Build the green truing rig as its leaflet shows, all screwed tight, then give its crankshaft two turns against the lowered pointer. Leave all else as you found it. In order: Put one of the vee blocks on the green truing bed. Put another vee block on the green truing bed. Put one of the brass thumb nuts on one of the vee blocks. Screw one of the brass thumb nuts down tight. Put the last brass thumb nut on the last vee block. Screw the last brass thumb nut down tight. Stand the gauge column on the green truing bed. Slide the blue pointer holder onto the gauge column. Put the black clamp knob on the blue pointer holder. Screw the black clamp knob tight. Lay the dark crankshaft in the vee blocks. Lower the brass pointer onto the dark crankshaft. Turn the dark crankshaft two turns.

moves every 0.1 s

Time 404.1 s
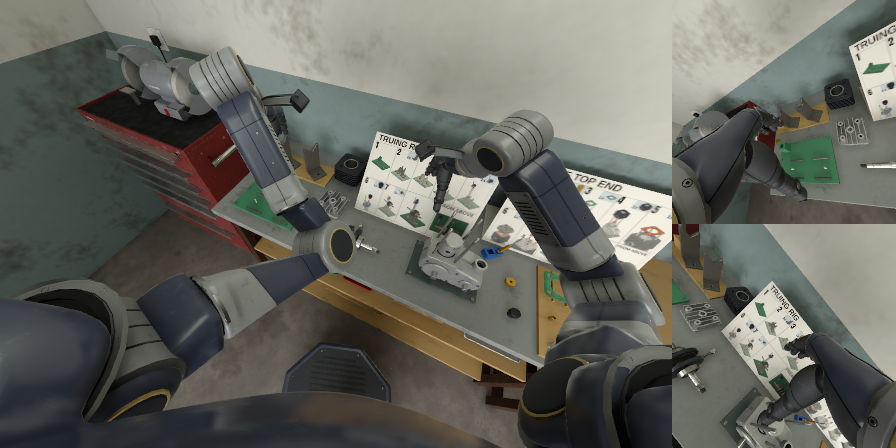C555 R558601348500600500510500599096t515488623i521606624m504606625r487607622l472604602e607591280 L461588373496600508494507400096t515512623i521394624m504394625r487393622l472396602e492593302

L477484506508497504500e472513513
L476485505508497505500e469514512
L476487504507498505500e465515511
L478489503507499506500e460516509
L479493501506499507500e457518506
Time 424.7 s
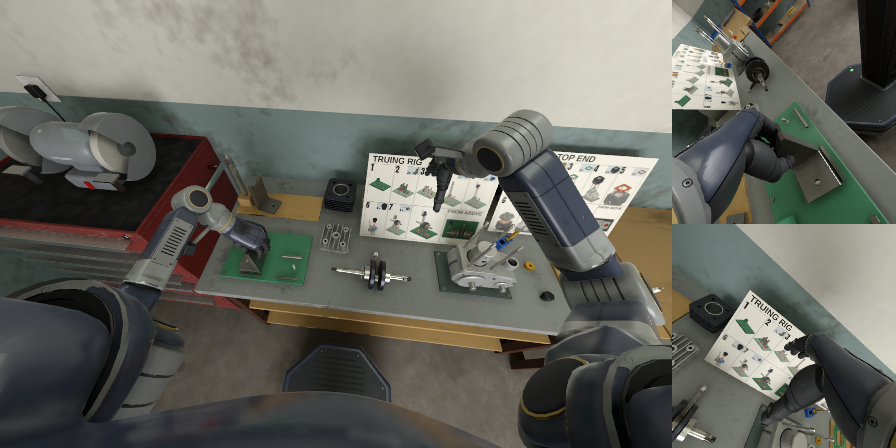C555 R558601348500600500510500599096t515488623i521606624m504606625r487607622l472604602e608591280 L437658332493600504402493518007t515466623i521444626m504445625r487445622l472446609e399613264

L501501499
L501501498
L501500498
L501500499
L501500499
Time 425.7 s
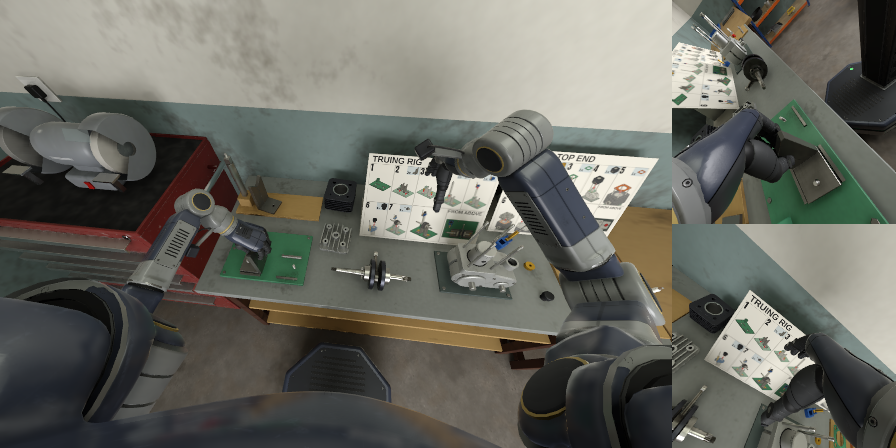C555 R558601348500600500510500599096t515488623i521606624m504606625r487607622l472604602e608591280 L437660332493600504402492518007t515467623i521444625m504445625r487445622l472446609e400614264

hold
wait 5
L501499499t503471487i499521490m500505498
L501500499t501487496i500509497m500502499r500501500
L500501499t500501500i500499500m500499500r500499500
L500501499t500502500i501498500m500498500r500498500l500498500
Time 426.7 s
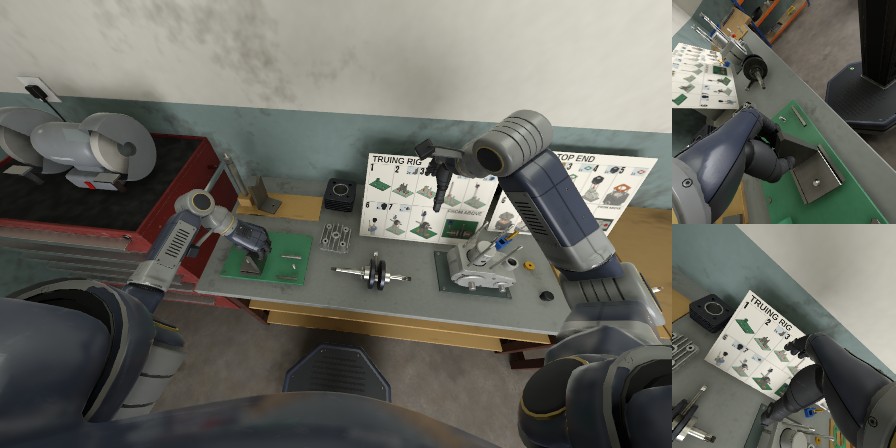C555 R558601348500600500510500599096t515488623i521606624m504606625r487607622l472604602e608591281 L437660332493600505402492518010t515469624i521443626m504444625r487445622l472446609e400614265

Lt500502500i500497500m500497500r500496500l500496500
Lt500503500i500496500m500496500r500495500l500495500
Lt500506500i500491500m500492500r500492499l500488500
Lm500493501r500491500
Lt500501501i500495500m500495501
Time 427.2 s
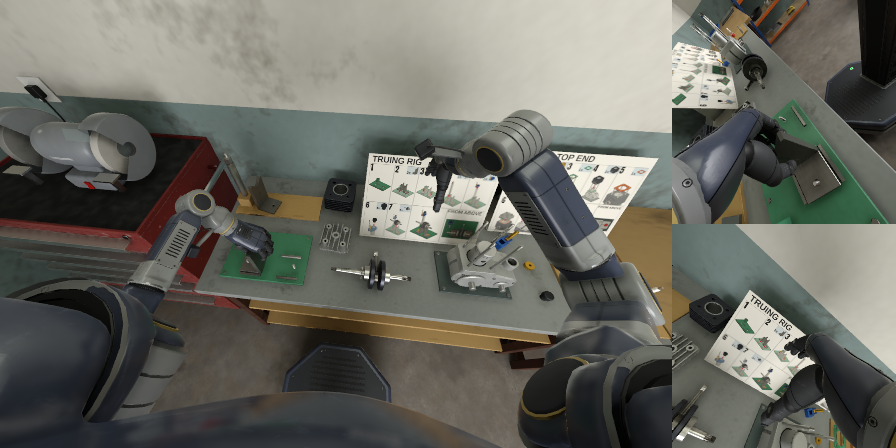C555 R558601348500600500510500599096t515488623i521606624m504606625r487607622l472604602e608591280 L437661332493600505402492518025t515475624i521434626m504435625r487435622l472434609e400614264

Ll500496500
Lm500499500
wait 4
L500500499
hold
hold
L500495499t500501500i500498500m500498500r500498500l501498500
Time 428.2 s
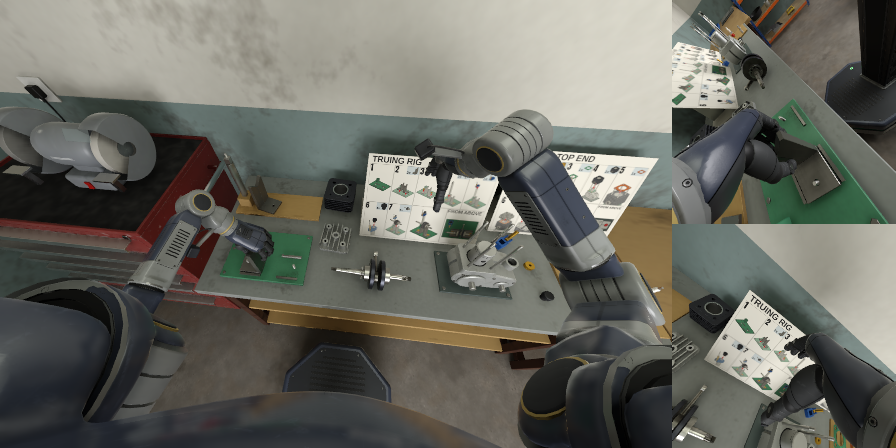C555 R558601348500600500510500599096t515488623i521606624m504606625r487607622l472604602e608591280 L437661332493600504402492518025t515473625i521434626m504434625r487433622l472431609e400614264

L500490499t500506500i500493500m500493500r500493500l501493500
L500482499
L500475499
L500470499
L500469501499498500500t501496500i500504500m500504500r500504500l500503500
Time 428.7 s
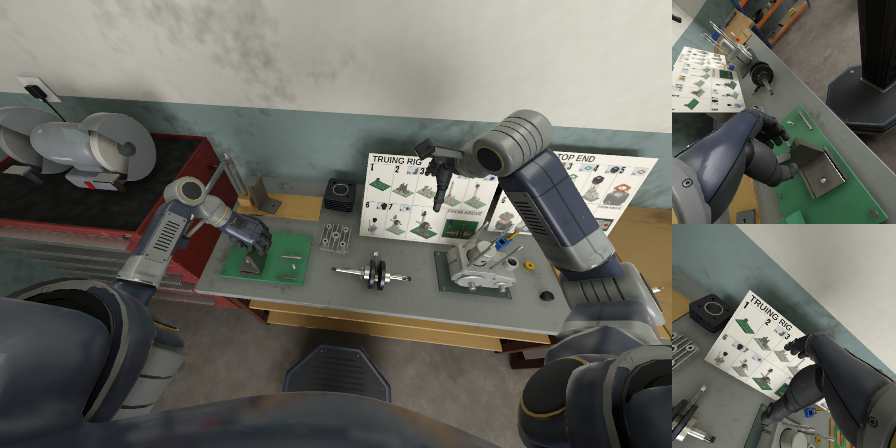C555 R558601348500600500510500599096t515488623i521606624m504606625r487607622l472604602e608591280 L437648332493600504402492517037t515479625i521427626m504427625r487426622l473425609e398612266

L499475503499494499500t501492498i500504499m500502499l500504500
L499482506499490499500t500497500i500504500m500503500l500502500
L498490508498487499500l500502500e497496503
L497495510498484499500
L496497512498482499500
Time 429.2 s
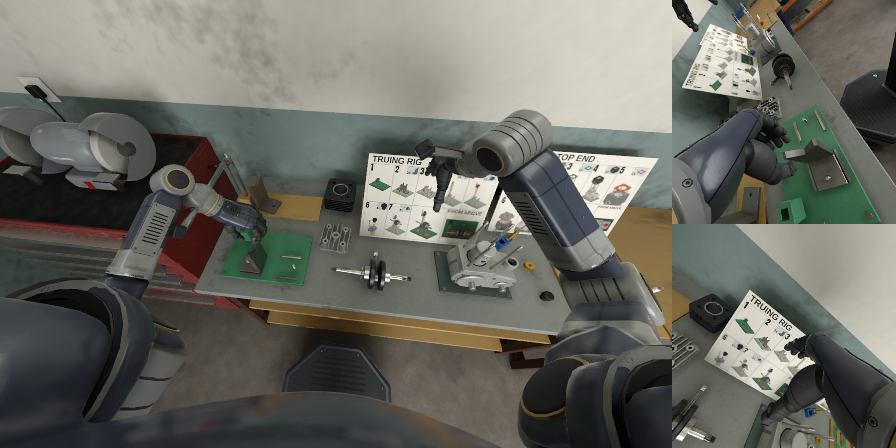C555 R558601348500600500510500599096t515488623i521606624m504606625r487607622l472604602e608591280 L435641337494600500400494494029t515475625i521431626m504431625r487430622l473429609e396610268

L497498512498482499500
L498498511498483499500
L497497511499482499500
L497497511499482498500
L497498512498482498500
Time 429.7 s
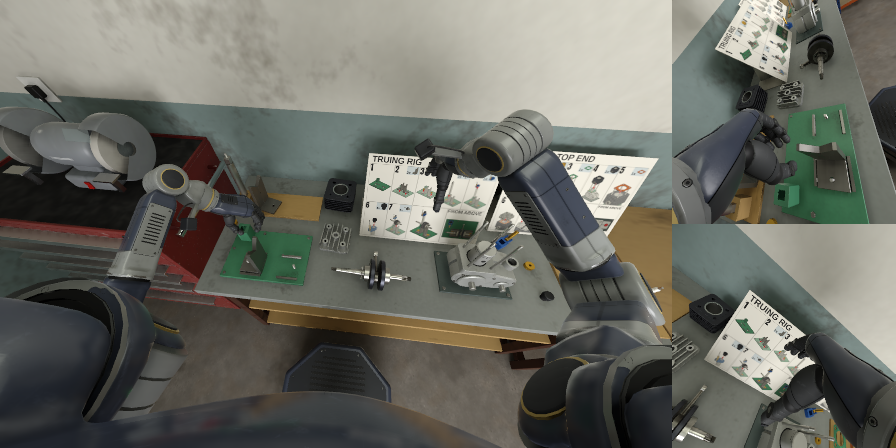C555 R558601348500600500510500599096t515488623i521606624m504606625r487607622l472604602e608591280 L434640344498600494408496461029t515475625i521432626m504431625r487430622l473429609e398611268

L497498512498483499500e500500501
L497498511499483499500
L497497511499482498500
L497497511499482498500
L497498511500482498500
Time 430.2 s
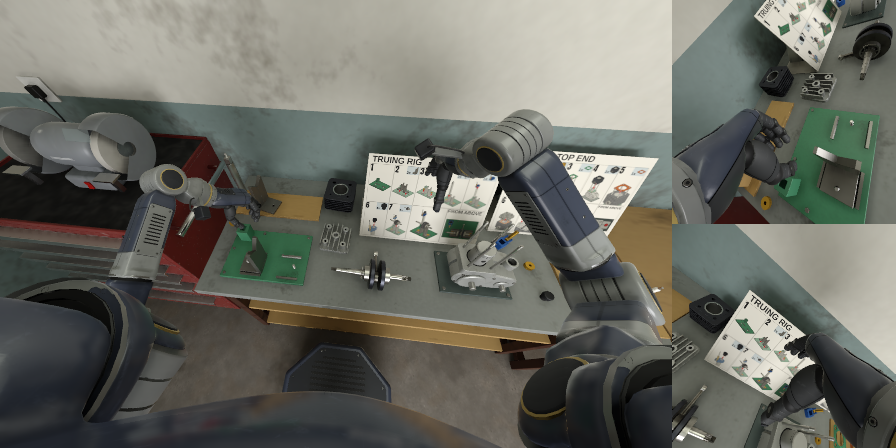C555 R558601348500600500510500599096t515488623i521606624m504606625r487607622l472604602e608591280 L432639351504600491427497432029t515475625i521432626m504431625r487430622l473429609e399613268

L497498511500482498500
L497497511500483498500
L497497511500483498500e501501500
L497498511500482498500
L496498511499482498500
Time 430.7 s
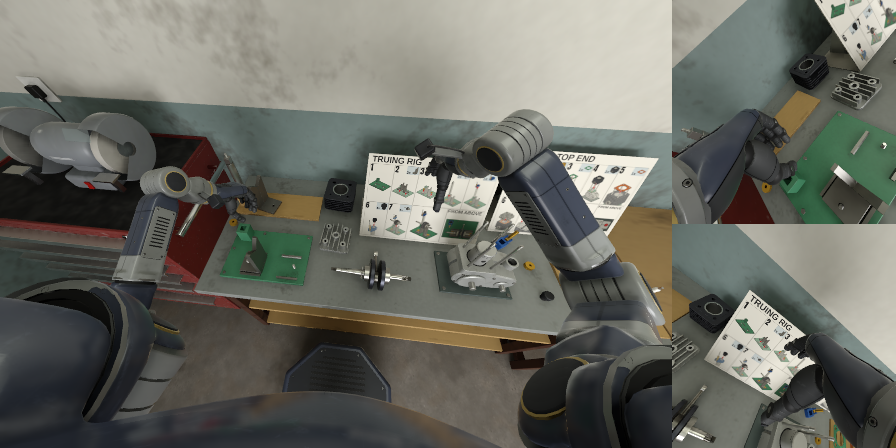C555 R558601348500600500510500599096t515488623i521606624m504606625r487607622l472604602e608591280 L430638357511599493454499411029t515475625i521432626m504431625r487430622l473429609e401614267

L497498511500482497500
L497498510500482497500
L497497510500483498500
L497497511501483498500
L497498511501482498500
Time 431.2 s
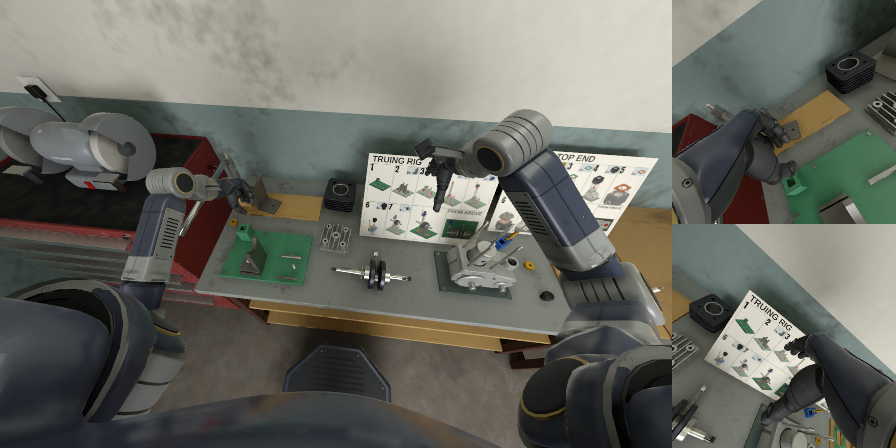C555 R558601348500600500510500599096t515488623i521606624m504606625r487607622l472604602e608591280 L429637364518598498486501401029t515475625i521432626m504431625r487430622l473429609e404617268

L497498510501482498500
L497498510501482498500e504502503
L498498510502482498500e503501505
L497497510502483499500e505502506
L497497510501483498500e507502508
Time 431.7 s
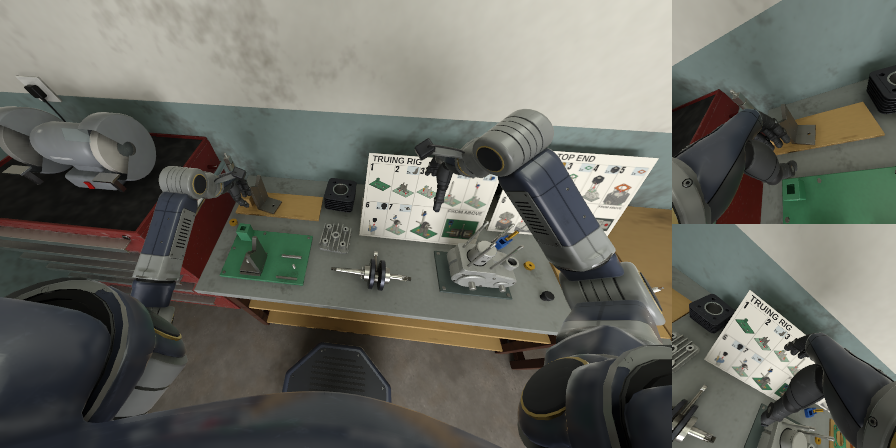C555 R558601348500600500510500599096t515488623i521606624m504606625r487607622l472604602e608591280 L427636371521598507520503402029t515475625i521432626m504431625r487430622l473429609e407618270

L498498510501482498500e506501509
L497499510501482498500
L497498510502482498500
L497497510502482499500
L498497510502482499500
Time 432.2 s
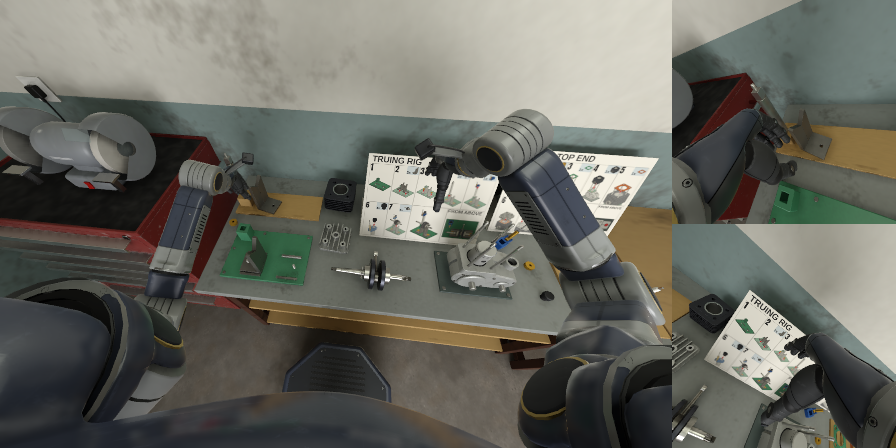C555 R558601348500600500510500599096t515488623i521606624m504606625r487607622l472604602e608591280 L425635377520597517552504415029t515475625i521432626m504431625r487430622l473429609e410619275

L498497511502482499500
L498498511502483499500
L498498510503483500500
L498498510503482500500
L498498510502482499500e505493518
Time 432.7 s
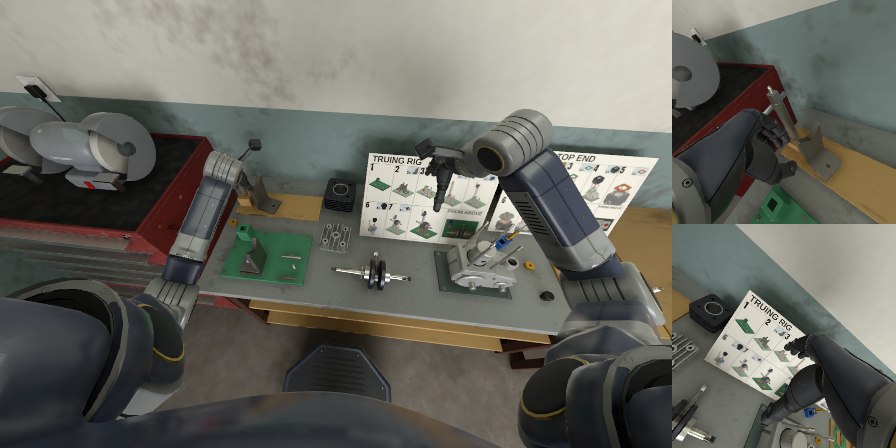C555 R558601348500600500510500599096t515488623i521606624m504606625r487607622l472604602e608591280 L424635384514595527578506438029t515475625i521432626m504431625r487430622l473429609e414618282

L498497510502482499500e505491519
L498498510503482499500e507492519
L498501510502484499500
L499504510502487500500
L500507509501491500500
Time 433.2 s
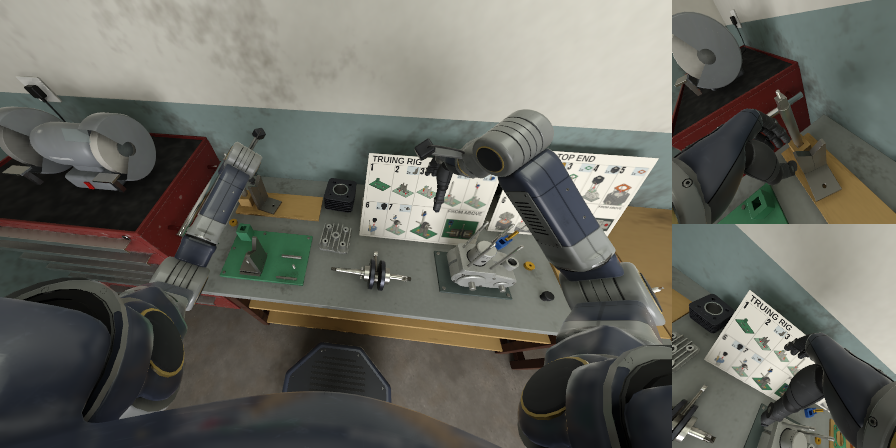C555 R558601348500600500510500599096t515488623i521606624m504606625r487607622l472604602e608591280 L423636391507594534593507463029t515475625i521432626m504431625r487430622l473429609e418614292

L500510507501494500500
L500510504
L500507501
L501503500
hold
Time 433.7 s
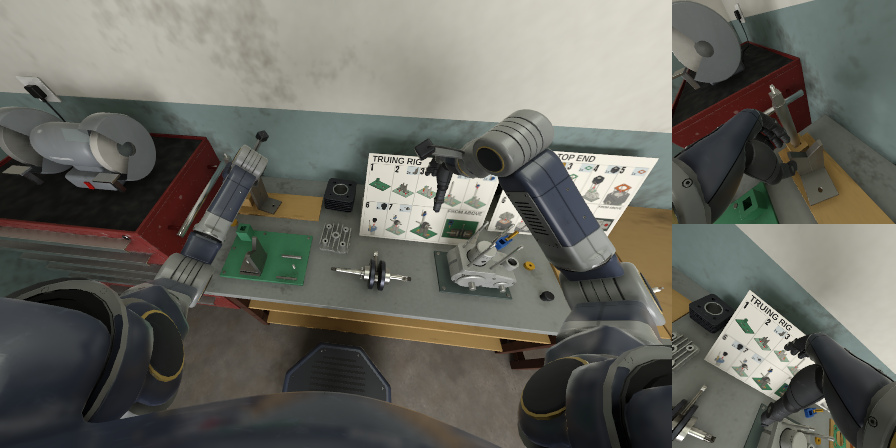C555 R558601348500600500510500599096t515488623i521606624m504606625r487607622l472604602e608591280 L423639393505594535594507467029t515475625i521432626m504431625r487430622l473429609e420614293

hold
hold
L499502500
L500506501
L501512503
L501518505500499500500
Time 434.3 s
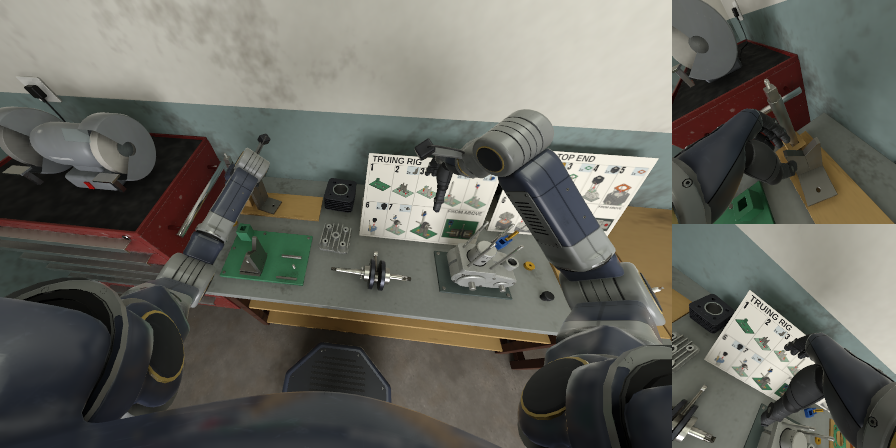C555 R558601348500600500510500599096t515488623i521606624m504606625r487607622l472604602e608591280 L423644394505594534594507467029t515475625i521432626m504431625r487430622l473429609e421614294

L501522506
L501524508t500499500i500501500r500503500l500502500
L501523508t501494498i500504499m500502499
L501521507t500497500i500502500m500503500
L501517506t500494499i500503500m500502500e502496506
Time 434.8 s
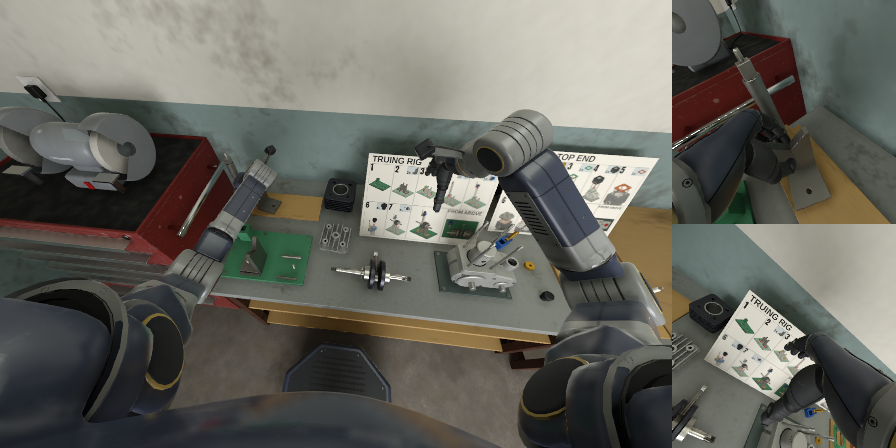C555 R558601348500600500510500599096t515488623i521606624m504606625r487607622l472604602e608591280 L423657399505594534594507468023t515472624i521434625m504433625r487433622l473431609e424614296

L501513504t501491498i500505499m500502499
L500509502t500501500i500499500m500501500
L500506501i500498500
hold
hold
Lt500497500i500504500m500504500r500505500l500504500
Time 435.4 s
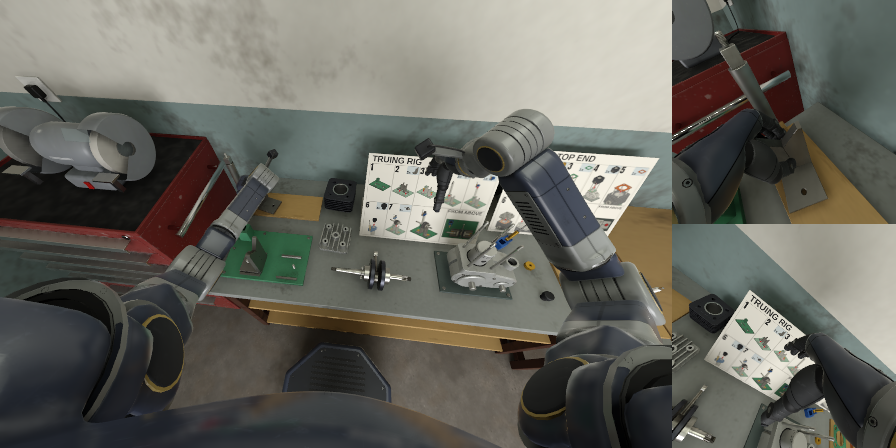C555 R558601348500600500510500599096t515488623i521606624m504606625r487607622l472604602e608591280 L424661400505594534594507467023t515472624i521434625m504434625r487433622l473431609e425613297

Lm500505500r500506500l500505500
Lt500496500i500504500m500505500r500506500l500505500
Lt500497500i500505500m500505500r500506499l500506500
Lt500497500m500505500r500506499l500506500
Lt500497500i500505500m500500499r501501499l500506500
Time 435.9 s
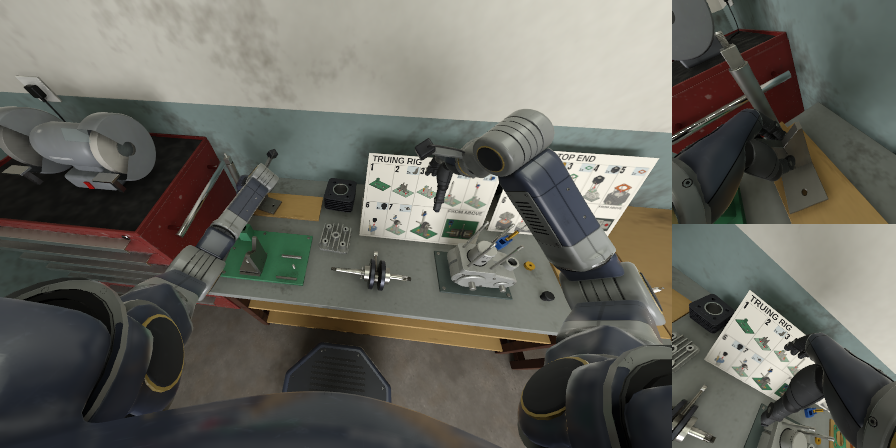C555 R558601348500600500510500599096t515488623i521606624m504606625r487607622l472604602e608591280 L423660400505594534594507468012t515467624i521440626m504440626r487441622l472439610e425613297

Lt500497501i500500499l500506500
Lt500494498i500504499m500503499r501502499
Lt502480492i499512496m501508498
Lt504468484i499520492m501512496r500505498
L501499499t504466482i499521491m501512495r500506498
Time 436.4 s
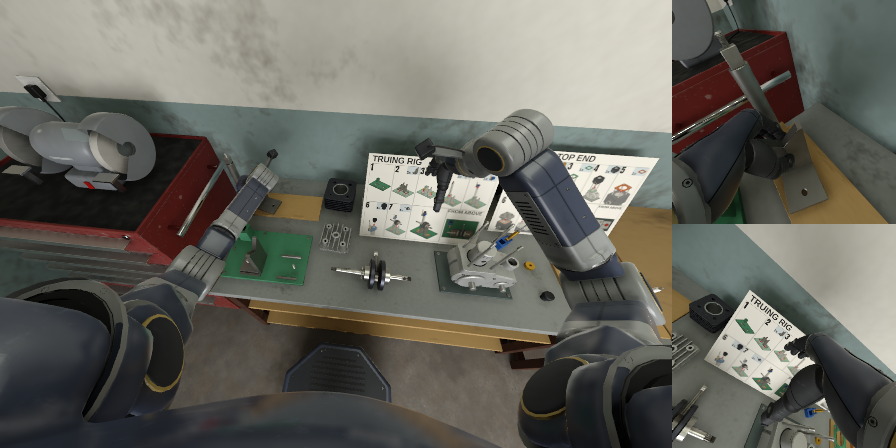C555 R558601348500600500510500599096t515488623i521606624m504606625r487607622l472604602e608591280 L423661400505594534594507467008t515464624i521442625m504441625r488441622l472445610e425613297

Lt504466482i499521490m500513494l500501500
hold
hold
Lt505466482
hold
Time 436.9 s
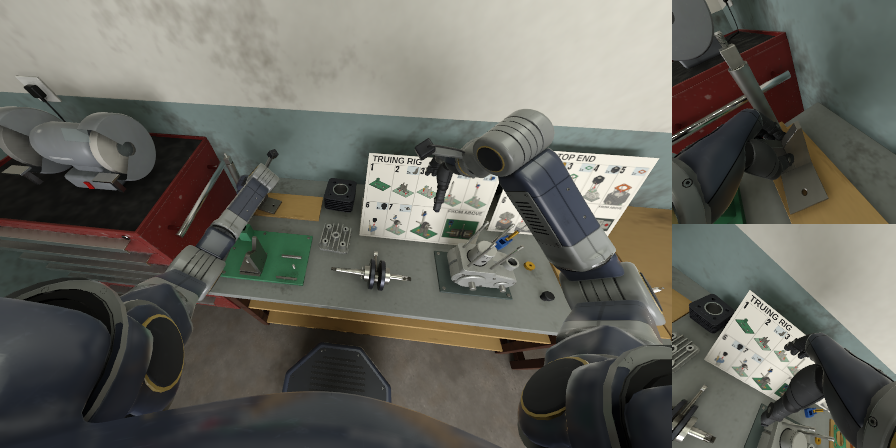C555 R558601348500600500510500599096t515488623i521606624m504606625r487607622l472604602e608591280 L424661400505594534594507467007t515463623i520442625m503442625r487441621l472446610e425613297

L500495499
L501490498
L501480497
L502470495
L505466486
